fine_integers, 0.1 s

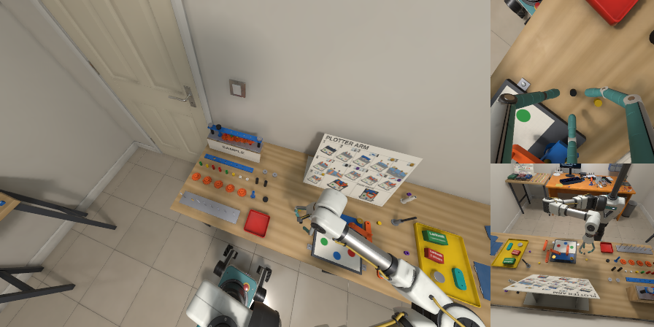R 506 -153 855, 0 -1 -100, 95 32 -1, 53, tips 0 -33 199, 29 16 199, -28 16 200. Base. Camera 239 24 1680, 44 24 -87, 47 -88 -1
50617,-15271,85458,-18273,-25550,117,5264,0,-3269,19932,2863,1635,19950,-2826,1606,19957,0,0,0

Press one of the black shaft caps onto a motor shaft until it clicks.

50426,-14956,84771,-18081,-25680,0,5238,0,-3276,19970,2844,1607,19946,-2802,1590,19953,15,-15,5
